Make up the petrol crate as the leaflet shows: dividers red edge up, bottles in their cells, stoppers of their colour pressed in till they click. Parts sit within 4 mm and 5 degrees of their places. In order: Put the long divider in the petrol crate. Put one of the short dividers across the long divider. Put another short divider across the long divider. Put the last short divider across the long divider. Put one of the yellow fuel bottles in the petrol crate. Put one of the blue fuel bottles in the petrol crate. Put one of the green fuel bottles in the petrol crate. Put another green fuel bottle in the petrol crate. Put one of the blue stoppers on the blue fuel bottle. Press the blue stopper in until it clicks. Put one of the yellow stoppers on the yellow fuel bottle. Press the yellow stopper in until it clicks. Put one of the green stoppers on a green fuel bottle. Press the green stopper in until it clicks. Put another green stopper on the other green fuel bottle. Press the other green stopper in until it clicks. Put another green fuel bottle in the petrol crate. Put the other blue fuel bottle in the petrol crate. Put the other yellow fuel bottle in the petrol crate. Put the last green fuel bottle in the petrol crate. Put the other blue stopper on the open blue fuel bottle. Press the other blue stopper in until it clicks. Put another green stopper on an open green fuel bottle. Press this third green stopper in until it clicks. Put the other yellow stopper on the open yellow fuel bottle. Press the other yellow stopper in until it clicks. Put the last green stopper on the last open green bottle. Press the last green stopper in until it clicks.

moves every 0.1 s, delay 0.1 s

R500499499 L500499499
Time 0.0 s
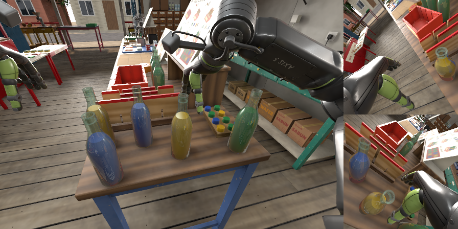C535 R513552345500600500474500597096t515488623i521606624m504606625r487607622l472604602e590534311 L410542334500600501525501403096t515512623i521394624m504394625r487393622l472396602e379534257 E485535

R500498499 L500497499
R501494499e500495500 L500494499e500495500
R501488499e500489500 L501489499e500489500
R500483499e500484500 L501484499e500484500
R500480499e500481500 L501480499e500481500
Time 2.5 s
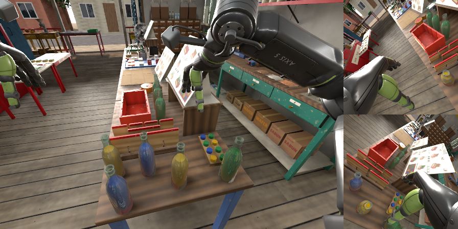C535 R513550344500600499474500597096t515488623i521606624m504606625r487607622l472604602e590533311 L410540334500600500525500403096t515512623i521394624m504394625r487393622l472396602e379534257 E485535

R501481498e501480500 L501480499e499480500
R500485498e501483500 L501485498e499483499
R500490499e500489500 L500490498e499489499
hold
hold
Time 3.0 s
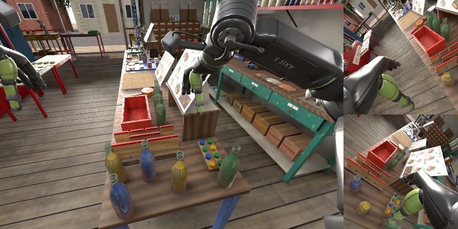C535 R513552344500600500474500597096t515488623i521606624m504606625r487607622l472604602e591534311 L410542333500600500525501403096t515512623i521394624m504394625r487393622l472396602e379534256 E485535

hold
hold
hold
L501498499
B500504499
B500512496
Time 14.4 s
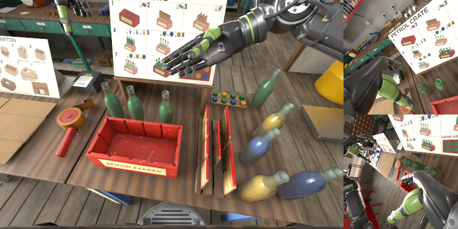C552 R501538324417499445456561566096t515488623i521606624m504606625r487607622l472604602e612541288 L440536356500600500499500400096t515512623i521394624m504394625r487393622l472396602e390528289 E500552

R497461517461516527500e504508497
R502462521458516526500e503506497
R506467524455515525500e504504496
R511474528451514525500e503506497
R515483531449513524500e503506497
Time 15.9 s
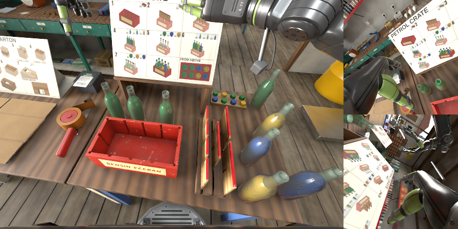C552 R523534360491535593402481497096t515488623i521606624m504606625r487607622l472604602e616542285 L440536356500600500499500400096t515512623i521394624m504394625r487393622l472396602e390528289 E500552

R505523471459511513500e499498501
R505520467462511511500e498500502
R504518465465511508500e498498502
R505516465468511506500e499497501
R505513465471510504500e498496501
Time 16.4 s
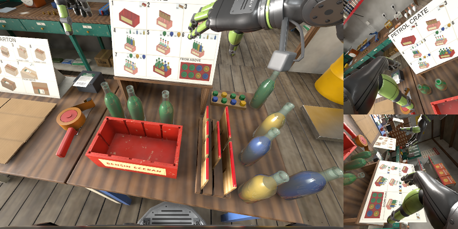C552 R525547341494586550410474535096t515488623i521606624m504606625r487607622l472604602e615541285 L440536356500600501499501400096t515512623i521394624m504394625r487393622l472396602e390528289 E500552

R505510466474509502500e500497500
R505507468477508501500e499498501
R505505471480507500500e497499503
R505504475483505499500
R505503479486504498500
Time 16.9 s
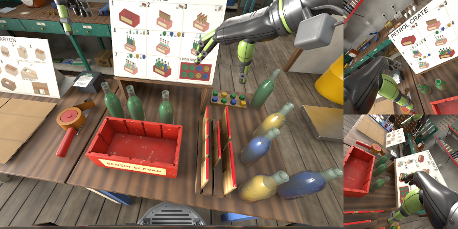C552 R528552324498599512417491555096t515488623i521606624m504606625r487607622l472604602e615540285 L440535356500600501499501400096t515512623i521394624m504394625r487393622l472396602e390528290 E500552

R505501484490504498500
R503500488493503499500
R502500492496502499500
hold
R500499498
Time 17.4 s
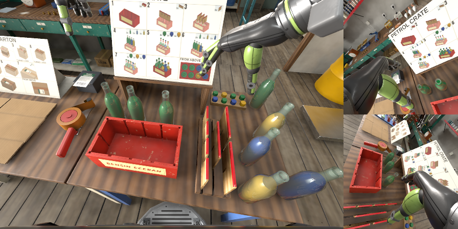C552 R530553318500600500420500559096t515488623i521606624m504606625r487607622l472604602e615539284 L440536356500600501499501400096t515512623i521394624m504394625r487393622l472396602e390528289 E500552

hold
hold
hold
hold
R500499498
R500498498
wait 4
Ri501500500r500487501l500497502
Ri502500500m501500500r500460494l502476507
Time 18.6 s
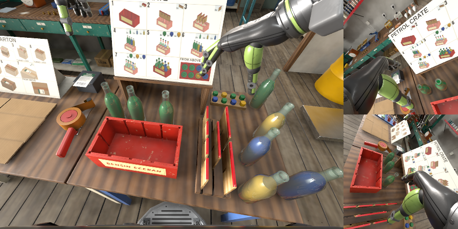C552 R530553318500600500420500559096t515488623i521606624m504606625r488604622l472604603e615539284 L440536356500600501499501400096t515512623i521394624m504394625r487393622l472396602e390528289 E500552

Ri502500500m502500500r502439468l506444494
Rm502500500r503450451l507439465
Rr502477453l504463454
Rr501496475l501491465
Rr500500491l500501488
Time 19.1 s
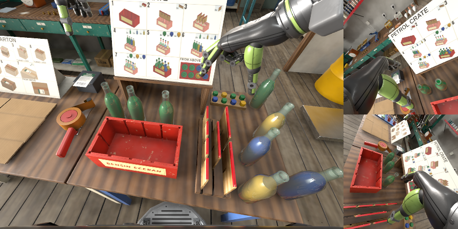C552 R530553318500600500420500559096t515488623i523606624m506606625r490540568l478538565e615539284 L440536356500600501499501400096t515512623i521394624m504394625r487393622l472396602e390528289 E500552

R500500498t500502501i501497501m500498500l501501495
R500508497500499500500t500512501i501485501m500488500 L493501499
R500519496500498500500t500511501 L484505499
R499531495500494500500t500513501i500489500m500488500 L473510499
R499541495500489500500t500512500i500489500m500488500 L464513499
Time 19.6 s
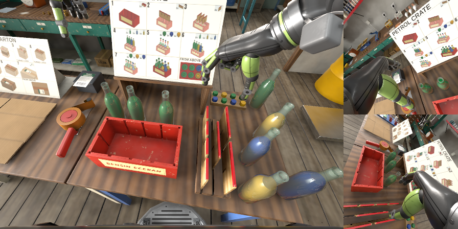C552 R530561317500600500417500556077t515500624i524590625m506594625r490540566l479539560e617543283 L434538356500600501499501400096t515512623i521394624m504394625r487393622l472396602e386531287 E500552

R499547494500486500500t500512500i500488500m500488500 L461514499
R499549493500484500500t500511500i500489500m500488500 L462513499
R500549493500484500500t500511500i500488500m500488500 L469510498
R501549493500484500500t500510500i500488500m500488500 L477508499
R500547494500485501500t500509500i500487500m500488500 L487504499
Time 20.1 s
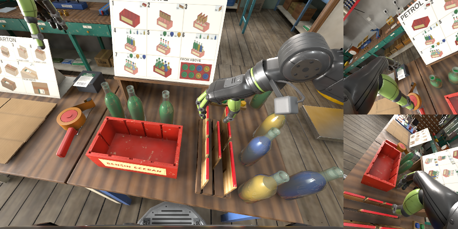C552 R530588314500600500404500529040t515518625i524572626m506575625r490540566l479539560e621557278 L416545357500600501499501400096t515512623i521394624m504394625r487393622l472396602e379537279 E500552

R500545495500487501500t500510500i500493500m500489500 L496501499499499500500
R501538496500491500500t500510500i500496500m500495500
R501528497500495500500t500504500m500496500
R500515498t500502500i500499500m500499500
Rt500506498i499496499m500495499r500500499l500500499
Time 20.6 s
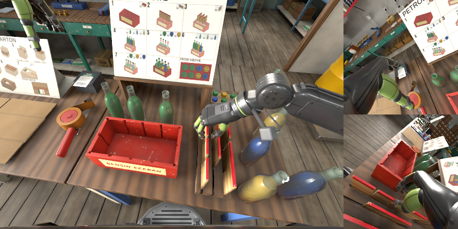C552 R529606312499600499401500515021t515528625i524564626m506564626r490540566l479539560e620565276 L414545357500600500500500400096t515512623i521394624m504394625r487393622l472396602e378538278 E500552

Rt500502500i500499500m500499500l500500499
Rl500501500
R501499499i500502500l500500501
Rr500500501
hold
R501499499 L501498498
hold
L501498498
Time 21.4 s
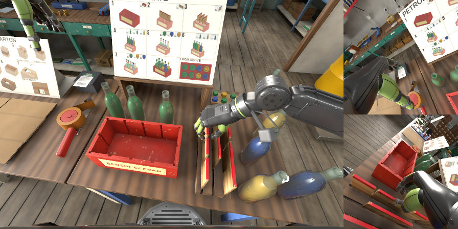C552 R529606312500600500401500515018t515530625i524564625m506563625r490540566l478539560e621565276 L414545356500600500500500400096t515512623i521394624m504394625r487393622l472396602e378538278 E500552

hold
hold
R503510497t500503500m500499500l500500499
R505520494501499500500t500508498i500497499m500497499r500500499
R504523495t500506500i500496500m500495500
R502520497t500504500i500496500m500495500
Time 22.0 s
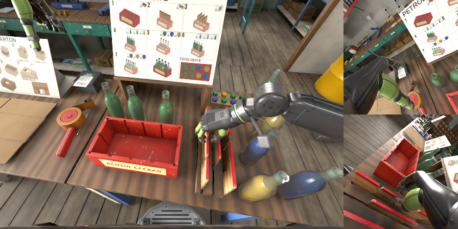C552 R531613311500600500401500514010t515536624i524561625m506560625r490540566l478539559e621567274 L415545356500600500500500400096t515512623i521394624m504394625r487393622l472396602e378538278 E500552

R501512498t500502500i500497500m500496500
Rt500504500i500496500m500495500r500500501
Ri500496500m500495500
Rt500499500i500496500m501500500
Ri500495500m500501499
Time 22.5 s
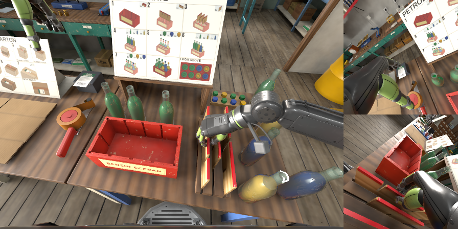C552 R531617311500600500401499514004t515537625i524556625m506555626r490540566l478539559e622568273 L415545356500600500500500400096t515512623i521394624m504394625r487393622l472396602e378538278 E500552

Rt500502499i500498500m500498499
Rt501512497i499497499m499494498r500501498l501500499
Rt502521493i498494497m499490496r500500497l501500497
Rt502525490i498491495m499489494r500500497
Rt502523490i498490495m499488494r500500497l501501497
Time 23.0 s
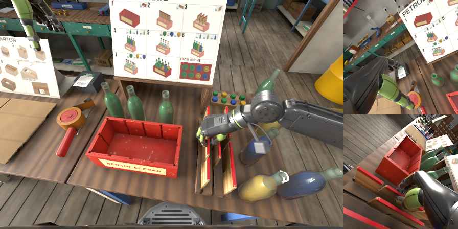C552 R531617311500600500401500514001t515539624i524555625m506555625r490540564l479539557e622568273 L415545356500600500500500400096t515512623i521394624m504394625r487393622l472396602e378538278 E500552

R500497499r500500497
R500485499r500500497l501501498
R500471499500501500500t503522491r500500497l500500498e499488505
R498459499500504499500e500483507
R495451499500509500500m500487493r500501497l500500498e499482508
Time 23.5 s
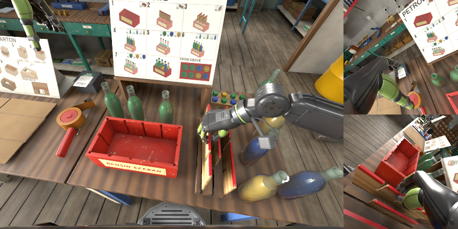C552 R530606311500600500401500517001t515539624i524555625m505555625r490540560l479540554e622564275 L415545356500600500500500400096t515512623i521394624m504394625r487393622l472396602e378538278 E500552

R490453497500514500500e497481511
R485459496500517500500
R480463496500518500500t502522491r499501499l500501499
R476467495500518500500
R471470494500519501500
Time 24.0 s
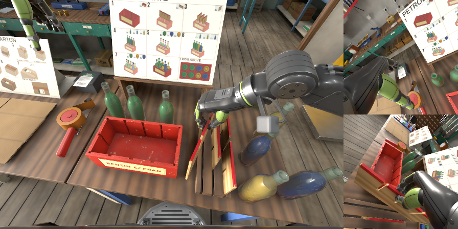C552 R521584309501600500411500546000t515539624i524555625m504554625r490541557l479541552e616554285 L414545356500600500500500400096t515512623i521394624m504394625r487393622l472396602e378538278 E500552

R468474493500519501500r500501499l500501499
R465477492500519500500
R464480492500519500500
R463482493500519500500
R463484493500518501500
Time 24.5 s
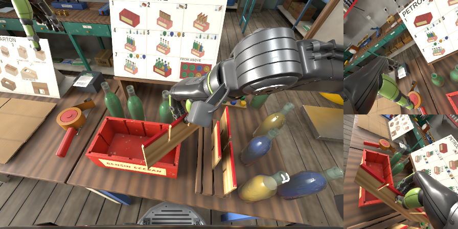C552 R503573306501600500433501574000t515539624i524555625m504554625r490542556l478542551e593541304 L415545356500600500500500400096t515512623i521394624m504394625r487393622l472396602e379537278 E500552

R462483495500519501500e444468519
R463483497500519500500
R463483499500518500500e446469506
R464484502500518500500e453465498
R465484507500519501500t501521491i497489496r500501499e455463491
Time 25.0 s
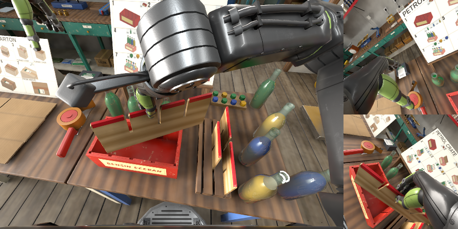C552 R482564305501600500463501593000t515539624i524555625m504554625r490542556l478542551e563523309 L415545356500600500500500400096t515512623i521394624m504394625r487393622l472396602e379537278 E500552

R467485511501518501500e459466487
R472489514501516500500e464478489
R477496514500514500500e469486491
R481507513500513501500e472495494
R485517511501514501500e474504498
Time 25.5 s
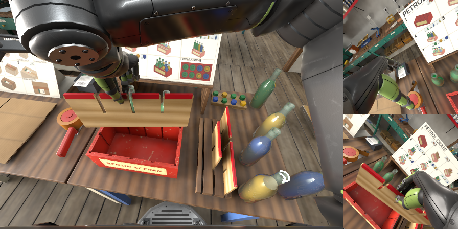C552 R466562313501600500492500600000t515539624i523555625m504554625r490543556l478542551e545512304 L415545356500600500500500400096t515512623i521394624m504394625r487393622l472396602e379537278 E500552

R490529507500515500500e474512501
R494536504500515500500e476515503 Le499497498
R497533501501511500500
R500525500501506500500t500521491
R502514499
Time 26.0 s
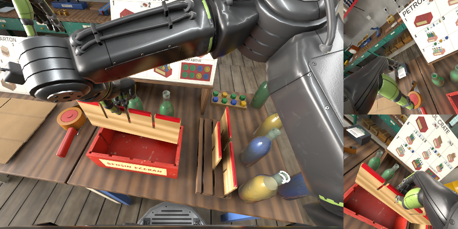C552 R463579316501600500515500599000t515539624i522555625m504554625r490543556l478542551e534519305 L415545356500600500500500400096t515512623i521394624m504394625r487393622l472396602e379537278 E500552

hold
hold
hold
hold
hold
R499501499500498498500
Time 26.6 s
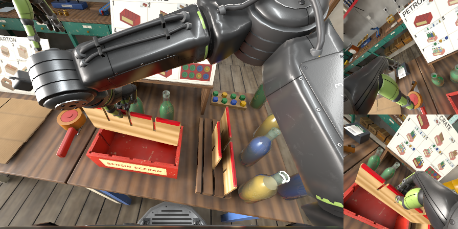C552 R463580316501600500515500599000t514539624i522555625m504554625r490543556l478542551e534520306 L415545356500600500500500400096t515512623i521394624m504394625r487393622l472396602e379537278 E500552

R498503499500496496500
R498504500500495496500
R498505500500495496500
R499508499501497497500t499521492m501487493
R499509499501498498500e494511502
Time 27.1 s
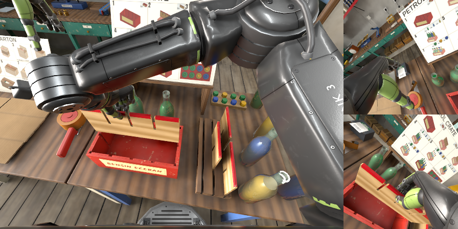C552 R462584316508600501507499600000t514539624i522555625m504554625r490543556l478542551e531521305 L415545356500600500500500400096t515512623i521394624m504394625r487393622l472396602e379537278 E500552

R500506499
hold
hold
hold
R502497498499501500500
hold
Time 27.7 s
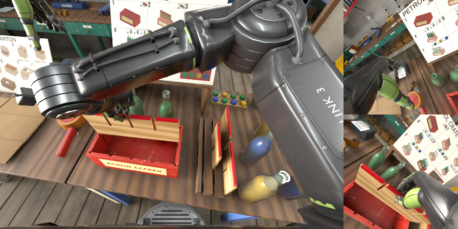C552 R461585316509600501506499600000t514539625i522555625m503554625r490543556l478542551e531523306 L415545356500600500500500400096t515512623i521394624m504394625r487393622l472396602e379537278 E500552

R501498499499501500500
hold
hold
hold
hold
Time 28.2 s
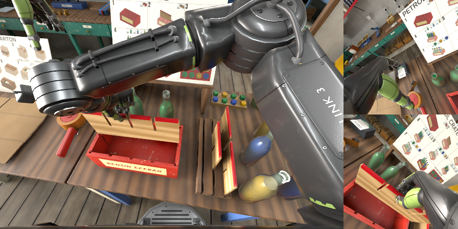C552 R461585316509600499508500600000t514539625i522555625m503553625r490543556l478542551e531523306 L415545356500600500500500400096t515512623i521394624m504394625r487393622l472396602e379537278 E500552

R502499499501500499500
R502500499
R501502499
R501503499
R501503499
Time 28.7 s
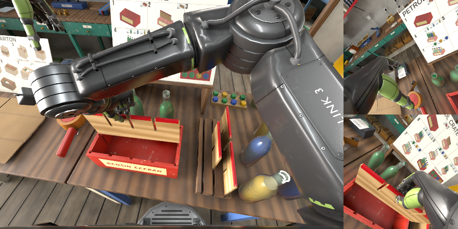C552 R462586316509600500508499600000t514539625i522555625m503553625r490543556l478542551e530524306 L415545356500600500500500400096t515512623i521394624m504394625r487393622l472396602e379537278 E500552

R501503499
R501503498t499521491i499489495m502487492e498507502
R501503498e499512504
R501503499t498521491m500488493e499512504
R500503500m497491496e498509502
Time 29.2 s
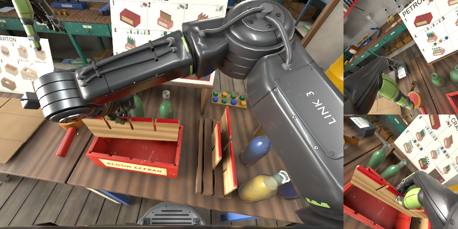C552 R461589316509600500507499600000t513538625i523552624m508554625r490543556l478542551e530528308 L415545356500600500500500400096t515512623i521394624m504394625r487393622l472396602e379537278 E500552

R500502499t501523491i498492497m498490495
R501503498m500487493
R502503499500500501500
R502504499t504522491i498493497m498488494
R502504499
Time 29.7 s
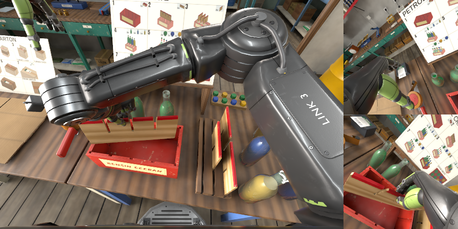C552 R461591316509600500508499600000t511538624i523552624m508554625r490543556l478542551e530530308 L415545356500600500500500400096t515512623i521394624m504394625r487393622l472396602e379537278 E500552

R503504498500500501500
R502503498
Rt505522491m498487493
hold
hold
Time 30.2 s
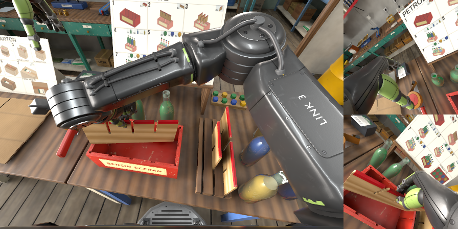C552 R462593316508600500508500600000t512538624i522552624m508555626r490543556l478542551e530531309 L415545356500600500500500400096t515512623i521394624m504394625r487393622l472396602e379537278 E500552

R501490499t506523491i499493497
R502482499
R502479499
R502480499
R501479499
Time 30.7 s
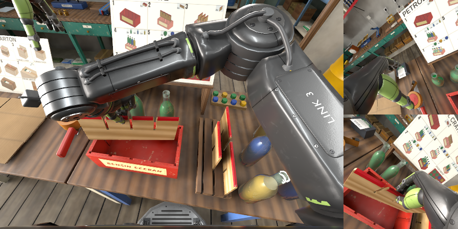C552 R462585316508600500507500600000t513538624i523553624m509554625r490543556l478542551e532527308 L415545356500600500500500400096t515512623i521394624m504394625r487393622l472396602e379537278 E500552

R501479499
R501480499t506523491m496487492e500488496
R501481499e500483494
R501487498500501499500e497485493
R501493499501503498500e494489493
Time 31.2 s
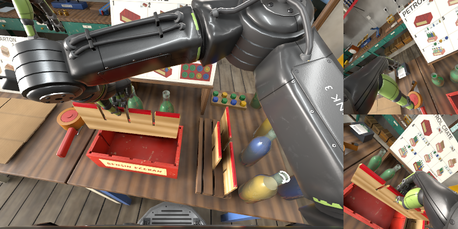C552 R462576316508600500508500600000t515538625i523555625m503552624r490543556l478542551e532521305 L415545356500600500500500400096t515512623i521394624m504394625r487393622l472396602e379537278 E500552

R501497499501504498500e493493494
R501499499501504498500
R501500499501503498500
R502501499500503498500
R502501499500504498500
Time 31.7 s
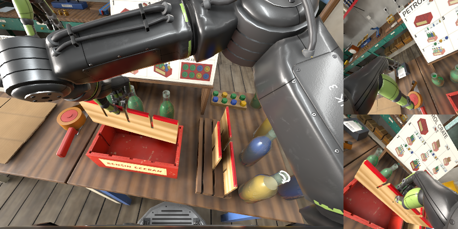C552 R462576316512599500515498599000t515538625i523555625m503552624r490543556l478542551e529519303 L415545356500600500500500400096t515512623i521394624m504394625r487393622l472396602e379537278 E500552

R501501499500504498500i498489496m503489494
R501501499501504498500
R501502499501504498500
R501501499501504498500t500523490m497491496
R501501499500503498500
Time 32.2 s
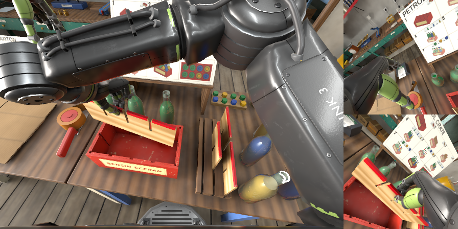C552 R462578316516599500522496597000t517538625i524554625m508552624r490543556l478542551e525519302 L415545356500600500500500400096t515512623i521394624m504394625r487393622l472396602e379537278 E500552

R501501499500503498500
R501501499501504498500m499489494
R501501498501504498500
R501501499501504498500e493508500
R502501499500504498500
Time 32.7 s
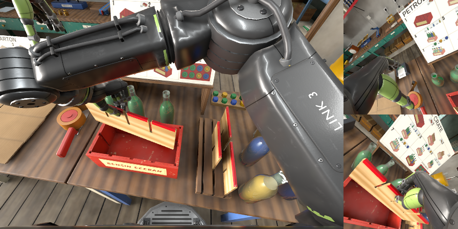C552 R462579316520598500529494596000t517538625i524554625m508553625r490543556l478542551e521521302 L415545356500600500500500400096t515512623i521394624m504394625r487393622l472396602e379537278 E500552

R502501499500503498500e494510501
hold
Rm498490495
hold
hold
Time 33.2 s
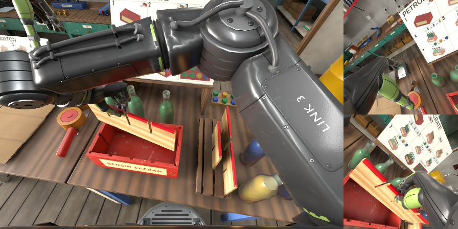C552 R462580316522598499531494595000t517538625i524554625m508553625r490543556l478542551e520524302 L415545356500600500500500400096t515512623i521394624m504394625r487393622l472396602e379537278 E500552

hold
R502497499499494500500
R502496499498489499500
R502497498498489499500
R502498498499492499500
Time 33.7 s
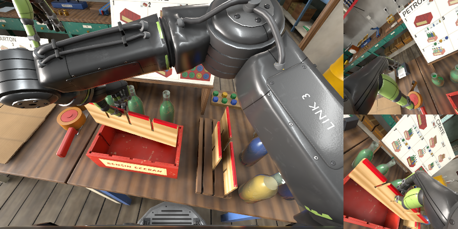C552 R463579316523597500519496598000t517538625i524554625m508553625r490543556l478542551e523523303 L415545356500600500500500400096t515512623i521394624m504394625r487393622l472396602e379537278 E500552

R502499499499493499500
R501500499499493499500t499523490i498491495m497490494
R501500499499494500500
R502500499499496500500
R502499499500498500500
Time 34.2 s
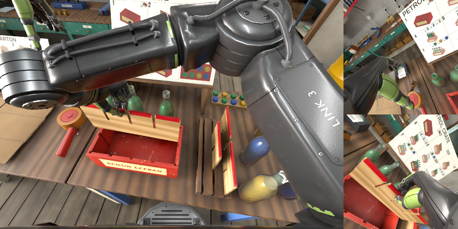C552 R463579316524597500508498600000t516538624i524554624m506553625r490543556l478542551e526523304 L415545356500600500500500400096t515512623i521394624m504394625r487393622l472396602e379537278 E500552

hold
hold
R499503498499499497500
R498508498497499495500
R498511498498499495500
